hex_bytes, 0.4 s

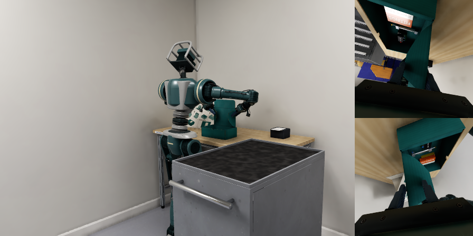R 477 342 2410, -52 60 60, -76 -1 -65, 43. L 337 339 2552, 59 60 -54, 67 0 74, 43. Base. Camera 533, 0 14 99, 100 3 0

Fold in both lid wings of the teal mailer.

8058337F881880081179A8087D37F57EB8017EF791800800800
